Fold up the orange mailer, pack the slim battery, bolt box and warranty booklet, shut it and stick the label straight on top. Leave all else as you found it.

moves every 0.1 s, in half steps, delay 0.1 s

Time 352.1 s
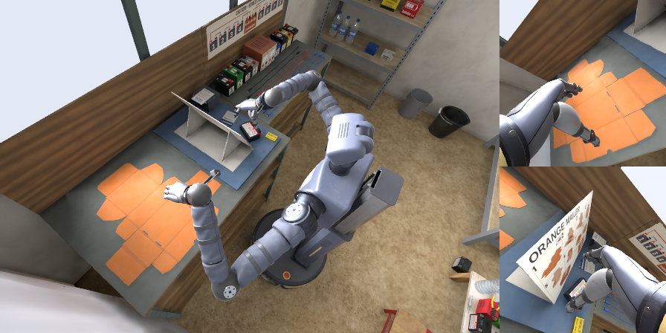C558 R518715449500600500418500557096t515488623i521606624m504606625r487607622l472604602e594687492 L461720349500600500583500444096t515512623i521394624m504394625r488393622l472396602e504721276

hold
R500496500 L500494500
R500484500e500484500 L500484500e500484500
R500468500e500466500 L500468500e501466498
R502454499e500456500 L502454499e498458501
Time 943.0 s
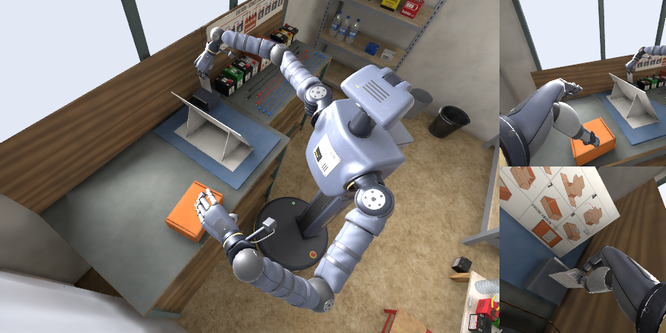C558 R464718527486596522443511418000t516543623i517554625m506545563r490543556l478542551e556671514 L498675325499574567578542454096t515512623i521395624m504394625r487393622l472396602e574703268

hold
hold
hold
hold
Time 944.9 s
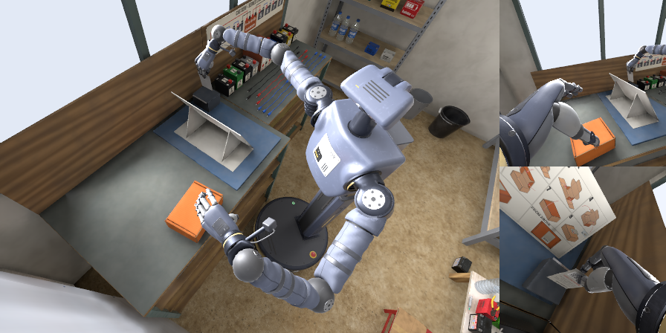C558 R464718527487597522444511418000t516543624i518554625m506545563r490543556l478542551e556671514 L498675325499574567578542454096t515512623i521395624m504394625r487393622l472396602e574703268

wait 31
Rt501508496
hold
hold
hold
hold
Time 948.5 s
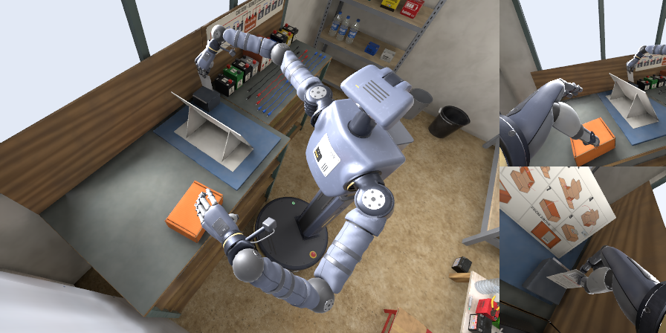C558 R464718527487597522444511418000t517542623i518553625m506545563r490543556l478542551e556671514 L498675325499574567578542454096t515512623i521395624m504394625r487393622l472396602e574703268

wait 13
R500496500 L500498500
R500488500e502484501 L500488500e500488500
R500474500e502468501 L500474500e500474500
R502460499e502462501 L502460499e500462500
R502450499e500460500 L502450499e498454499
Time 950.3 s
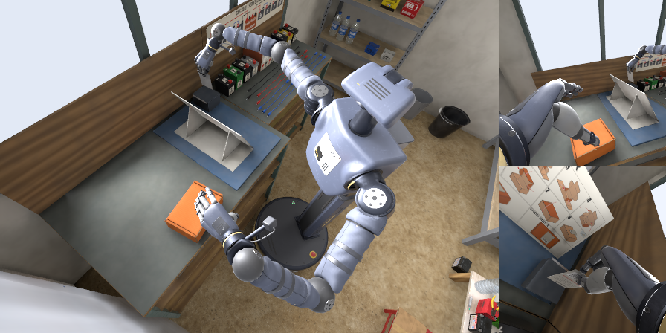C558 R464714527486596522443511418000t517542623i518553625m506545563r490543556l478542551e556665514 L498671325499574567578542454096t515512623i521395624m504394625r487393622l472396602e573698268

R502452499e500458500 L500450500e498454499
R500458500e500460500 L500460500e500460500
R500460500e500460500 L500460500e500460500
R500460500e500460500 L500460500e500460500
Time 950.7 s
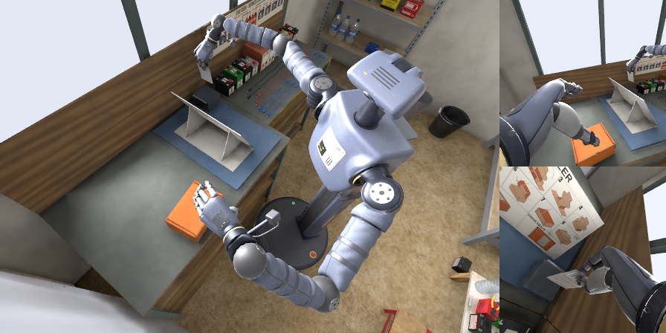C558 R464702527487597522444511418000t517542623i518553625m506545563r490543556l478542551e556656514 L498659325499574567578542454096t515512623i521395624m504394625r487393622l472396602e573688267

R500462500e500460500 L500462500e500462500
R500462500e500462500 L502464499e500464500
R500462500e500464500 L502464499e500464500
R500464500e500464500 L499464498e500464500
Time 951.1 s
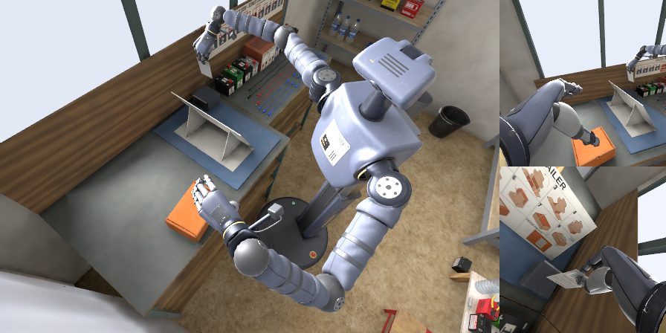C558 R464694527487597522443511418000t517542623i518553625m506545563r490543556l478542551e556648514 L498651326499574567578542454096t515512623i521395624m504394625r487393622l472396602e573680267

R500468500e502464499 L499468498e502466501
R500478500e502466501 L500478500e506472500
hold
hold
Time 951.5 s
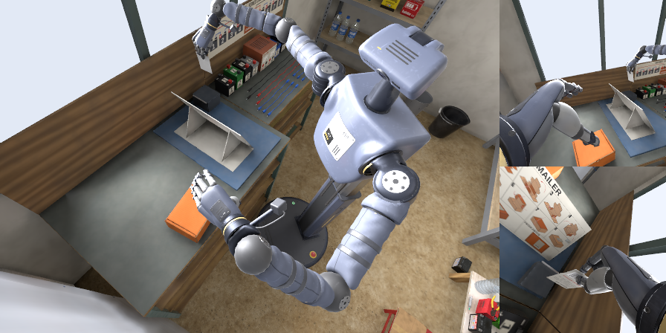C558 R464689527487597523444511418000t517542623i518553625m506545563r490543556l478542551e556641514 L498646325499574567578542454096t515512623i521395624m504394625r487393622l472396602e574674268

Rt502509497
hold
hold
hold
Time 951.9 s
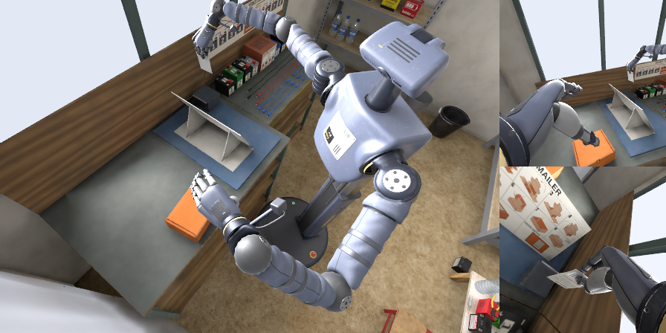C558 R464689527487597522443511418000t517542623i518553625m506545563r490543556l478542551e556641514 L498646325499574567578542454096t515512623i521395624m504394625r487393622l472396602e574674267

hold
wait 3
B500500497
B500500491
B500500482
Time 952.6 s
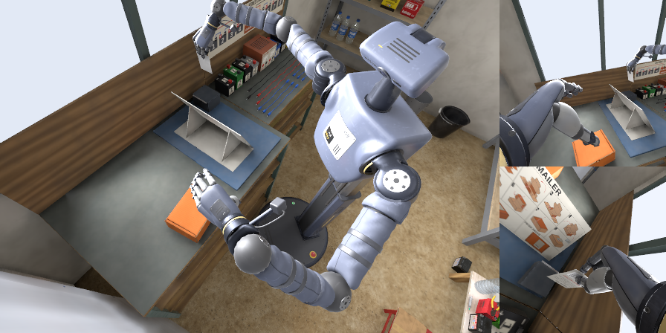C558 R465689528487597523443511419000t517542623i518553625m506545563r490543556l478542551e557641515 L497646326500574567578542453096t515512623i521395624m504394625r487393622l472396602e572674268

R501500502498500501500 B500500474
R503500503 L501498504 B500500467
R503500503 L499498504 B500500460
B500500453
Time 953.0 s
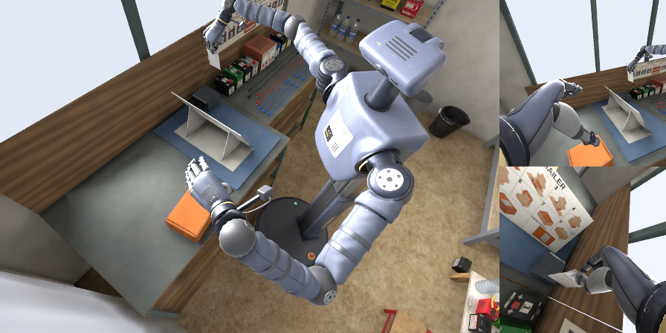C558 R480689543489597523435511425000t517542623i518553625m506545563r490543556l478542551e570641520 L492646339506574567573542446096t515512623i521395624m504394625r487393622l472396602e561674273

B500500447
R502500501 B500500441
B500500436
B500500431
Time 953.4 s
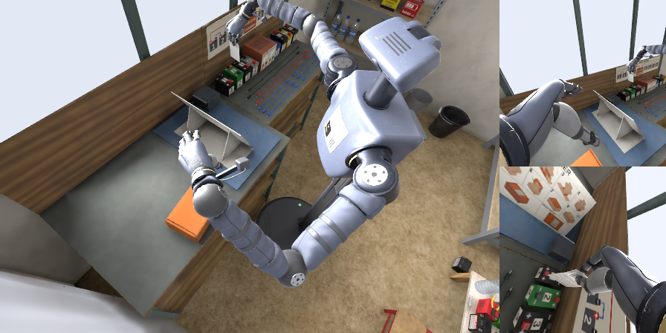C558 R515689568494597525421511440000t517542623i518553625m506545563r490543556l478542551e594641527 L484646366520574564560542432096t515512623i521395624m504394625r487393622l472396602e541674285

R502500501 L503500503 B500500427
B500500424
B500500421
R502498499 B500500419
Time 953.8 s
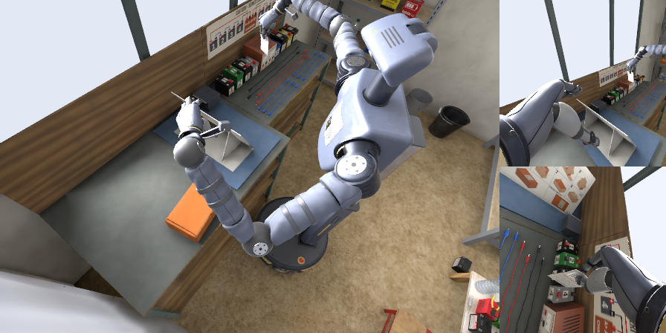C558 R554689586499597526410510457000t517542623i518553625m506545563r490543556l478542551e627641529 L483646394533574558545542421096t515512623i521395624m504394625r487393622l472396602e520674306

B500500418
L500498500 B500500418
B500500418
Ri500489495 B500500418
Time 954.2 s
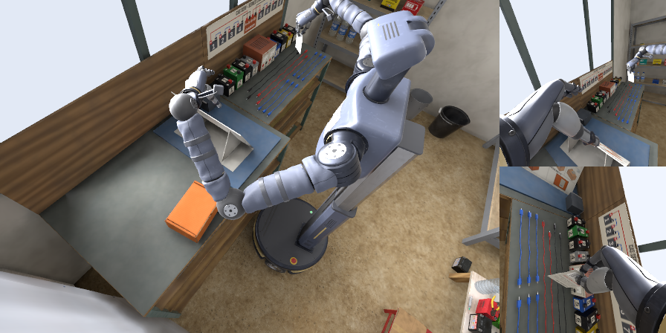C558 R605689596505597525402510481000t517542623i518553625m506545563r490543556l478542551e662641522 L488646428546574548524542413096t515512623i521395624m504394625r487393622l472396602e502674334

B500500420
B500500423
B500500427
B500500431
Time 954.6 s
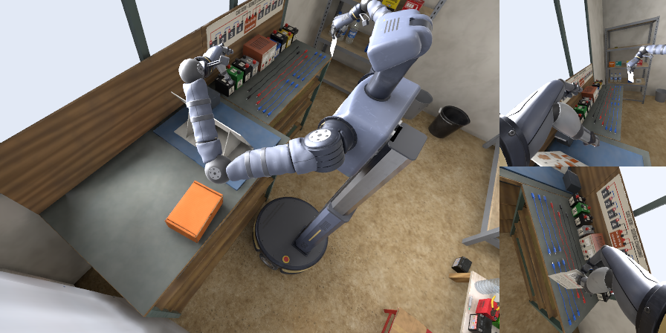C558 R660689592512597523401510507000t517542623i517552624m506545563r490543556l478542551e692641509 L504646461557574535500542409096t515512623i521395624m504394625r487393622l472396602e493674363

L499500496 B500500436
R498498499 B500500441
B500500447
B500500453
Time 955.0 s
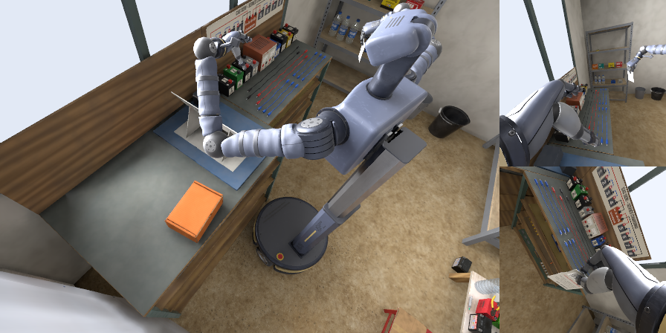C558 R692689583515597521403510522000t517542623i517552624m506545563r490543556l478542551e713641493 L517646478562574525486542410096t515512623i521395624m504394625r487393622l472396602e490674386

R498500501 L498500499 B500500460
B500500467
R496500501 B500500474
B500500482
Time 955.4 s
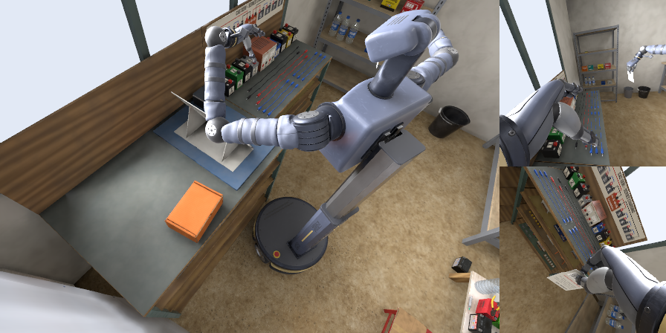C558 R712689575517597519406510533000t517542623i517552624m506545563r490543556l478542551e724641483 L527646489564574519477542412096t515512623i521395624m504394625r487393622l472396602e491674400

R496498499 L497500497 B500500490
B498500497
Rt501509497i502490496 B492500500
B482500501
